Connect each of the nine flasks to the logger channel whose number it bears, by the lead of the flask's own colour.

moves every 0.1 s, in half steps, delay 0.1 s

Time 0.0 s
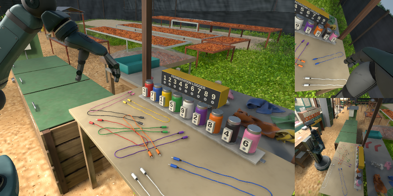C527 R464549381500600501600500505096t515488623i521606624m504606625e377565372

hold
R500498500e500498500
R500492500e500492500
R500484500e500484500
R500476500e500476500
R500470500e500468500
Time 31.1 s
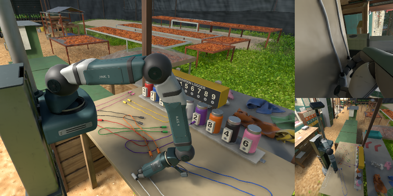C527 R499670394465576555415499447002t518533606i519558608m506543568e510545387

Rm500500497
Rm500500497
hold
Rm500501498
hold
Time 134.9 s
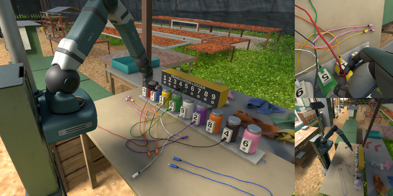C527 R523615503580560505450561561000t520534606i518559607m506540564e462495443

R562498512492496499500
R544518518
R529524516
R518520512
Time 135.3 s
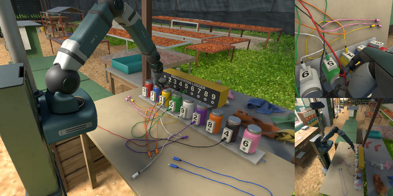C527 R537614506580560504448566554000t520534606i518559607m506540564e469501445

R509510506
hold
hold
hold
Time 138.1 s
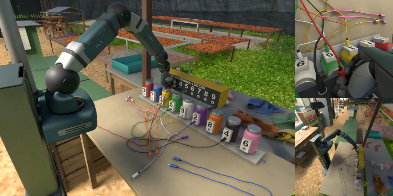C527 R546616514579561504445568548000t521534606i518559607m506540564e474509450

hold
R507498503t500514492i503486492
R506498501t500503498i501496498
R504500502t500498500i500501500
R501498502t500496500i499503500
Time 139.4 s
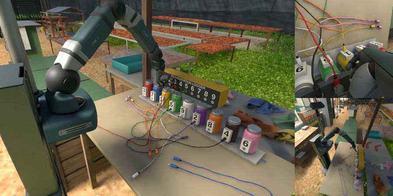C527 R536612509580560506446567551026t517519606i516575607m506543573e467500445

R463514438513514498500
R463520431515518497500
R468524420518524497500
R474526411520530501500
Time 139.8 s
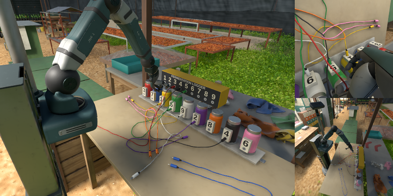C527 R528616493582558501456561566026t517519606i516575607m506543574e464494439

R493524404522540504500
R515520404524550510500
R536518413524556513500
R552518421525558514500
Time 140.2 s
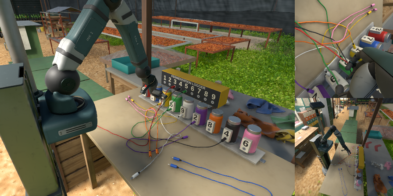C527 R530621473575564484481545587026t517519606i516575607m506543574e468493433

R562530429527556510500
R564548435530554504500
R561574444533546494500
R555592453534538486500
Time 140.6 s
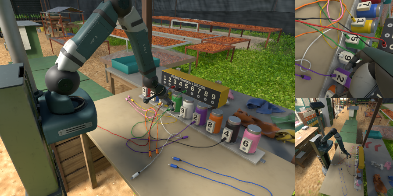C527 R541629460564572472513526596026t517519606i516575607m506543574e476498431

R546594465530530484500
R538588473526522484500
R528574480518514487500
R521562488510508490500
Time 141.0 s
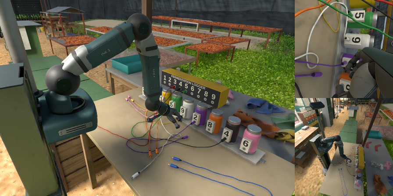C527 R551650452566570473536502593026t517519606i516575607m506543574e496523433

R514548492505504494500
R509534496
R504518499500500500500
hold
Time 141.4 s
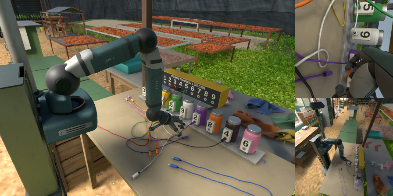C527 R553658451567569473538499593026t517519606i516575607m506543574e500531433

hold
hold
R521520502500502500500t500501500i500499500
R541538503t500505499i501495499m500500498
R533542501t500502500i500498500m500501500
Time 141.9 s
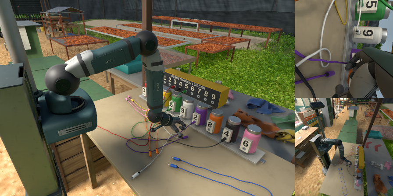C527 R558662452567569473539499592023t517520606i517574607m506543574e502536433

R513536501t500506499i501495499m500500498
R501530502500500500500t500498500i500502501m500500501
R500526500
R500516500i499504502
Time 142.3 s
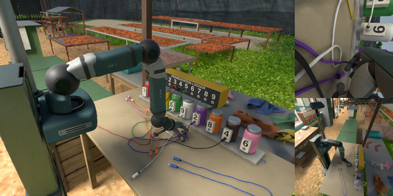C527 R560669452566569472539499592022t517521606i517574607m506543573e503543433

Rm500500501
hold
hold
R504502499t500505500i501494499
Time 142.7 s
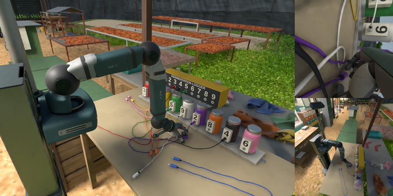C527 R559670452566569473539499592025t517520606i516575608m506543574e504543433

R509502499i500497498
Rt500508498i501490496m500500498
Rt501506500i501495500m500501500
Rt500500501m500500501
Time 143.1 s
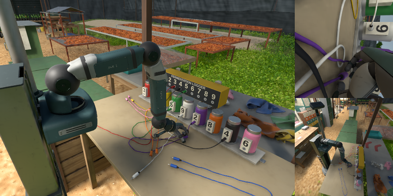C527 R560670452566569472539499592013t517527605i517568606m506544573e504544433

Rt500499501i500497502m500500501
Rt500500501
Rt501502500
Rt501507498i501492497m500500499
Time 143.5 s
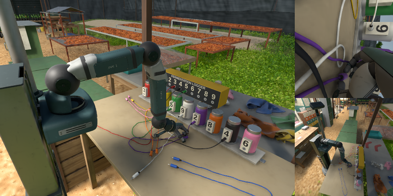C527 R560670452566569472539499592012t517528606i517566608m506543574e504544433

Rt502515493i503485492m500500497
Rt502516493i503484492m500500497
Rt501509497i502491496m500500497
Rt501503501i501495499m500500497
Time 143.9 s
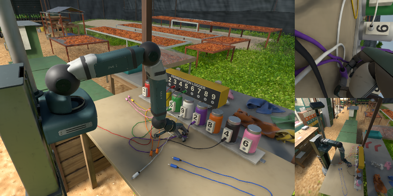C527 R560670452566569472539499592001t518535603i518560606m506544571e504544433

Rt500499501i500498500m500500497
Rt500499501i500498500m500500497
Rm500500497
hold
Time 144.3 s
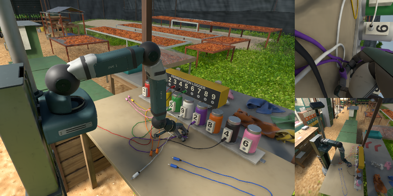C527 R560670452566569472539499592003t518534605i518560607m506544568e504544433

Rt500499501i500499500m500500501
Rt499497501i499503500m500500505
Rt499495501i499505500m500500506
Rm500500506
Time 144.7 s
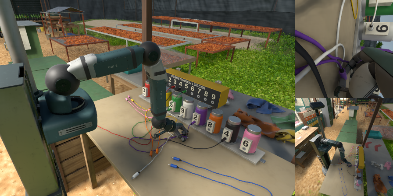C527 R560670452566569472539499592007t517531606i518562607m506543571e504544433

Rt500496501i499504501m500500502
R500500500t501498501m500500502
R494500502t501498501i500502501
R487500502500498500500
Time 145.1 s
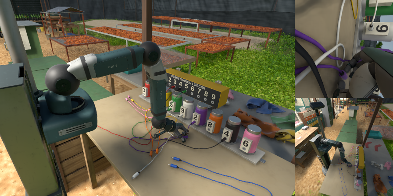C527 R560670452566569472539499592011t517528606i517566608m506543574e504544433

R482500503i500501500
R484500502500498500500t501500500
R491500501
Ri500499500
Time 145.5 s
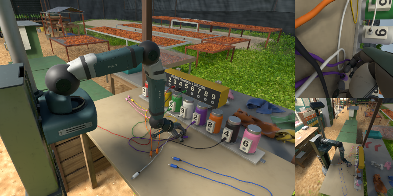C527 R557670452567569473538499593013t517528607i517567608m506543574e503543434

Rt501501500
hold
Rt501502500i500497499
R500502500t501505500i501494500
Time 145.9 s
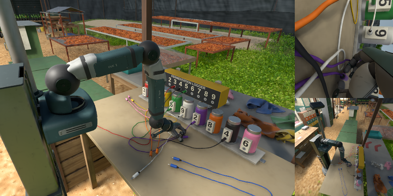C527 R557670453567569473538499593012t518528607i517566608m506543574e503543434

R498502501t500504500
Ri501495500
Rt500502500i500494500
R500504500t500501500
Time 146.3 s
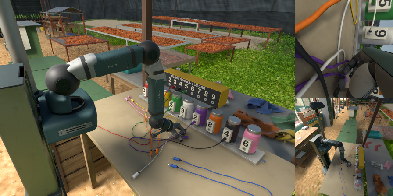C527 R557670453567569473538499593005t517532607i518560608m506543574e503543434

Rt501504498i501494497m500500499
R499504498500500500500t502514492i503486491m500500497
Rt503522487i505480486
Rt503522486i505479485m500500497
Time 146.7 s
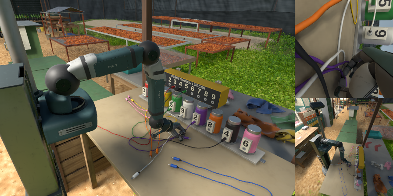C527 R557670453567569474538499593002t517533606i519558608m507543572e503543434

Rt503522486m500500497
Rt504523486i505478485m500500497
Rt504523485m500500497
Rm499495498
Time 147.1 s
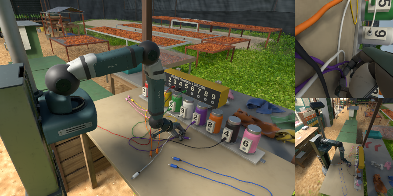C527 R556670453567569474538499593002t517534607i518558608m507543568e503543434

R502504499i505478484m499497496
hold
hold
hold
hold
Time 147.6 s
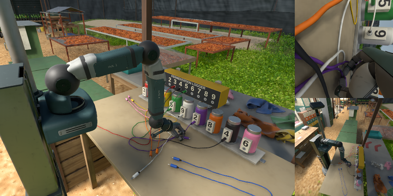C527 R556670453567569474538499593000t517534607i518558608m506540564e503543434

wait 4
R502502499t501501497i501495495m501503510
Rt499486498i498518498
R502500499t499485498i497521498m500503508
R500496500t499486501i497518500m500501502
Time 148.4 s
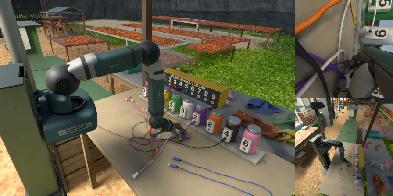C527 R557670453567570473538499593012t517527606i518565607m507543573e503543434

R500490500t500496501i499506500
R500484500t500501501
R500478500i500498501
R499472498i500496501
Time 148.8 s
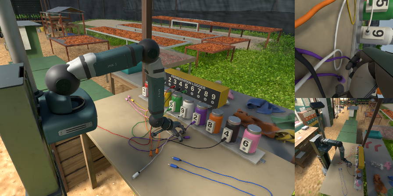C527 R557666453567569473538499593024t517521606i516576607m506543574e502540434

R495466493502504503500
R492464489503506508500
R491470487503508510500i500499500
R491478487505508511500
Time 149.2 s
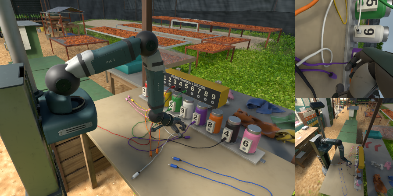C527 R555660451564572473540499591022t517521606i517573608m507543574e501533433

R494490492
R499498496500502503500
R500500497
hold
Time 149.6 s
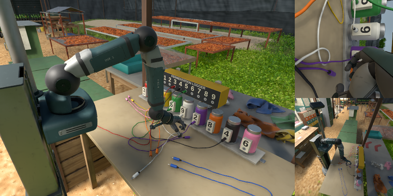C527 R554658450559575472543499590022t517521606i517573608m507543574e500529431

R506504501500500497500t501505500i501495500
R529520506496496491500
R548538512492492486500i500495500
R539544509495494489500t500502500i500495500
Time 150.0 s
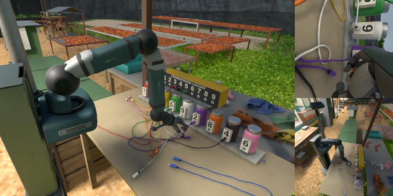C527 R560662451565571472541499591015t517526606i517568608m507543574e502536432

R515538504i501495500
R501530502t500502500i501495500
R498524501t500503500i500495500
R501514502t500504500i500495500
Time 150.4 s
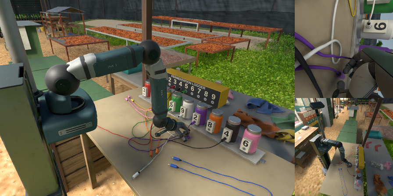C527 R562669452566569472540499592010t517528607i518563608m507543574e504542433

Rt500504500i500495500
Rt500499500i500499500
R499502498t502508496i502491495m500500499
Rt502517491i503484490m500500497
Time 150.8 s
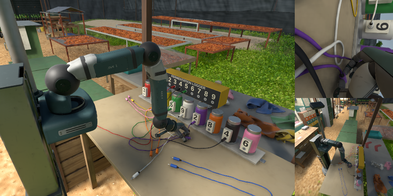C527 R562670452566569472540499592005t517531606i518558607m507543574e504544433

Rt503522487i505480486
Rt503521488m500500497
Rt503521488i504479486m500500497
Rt503522487m500500497
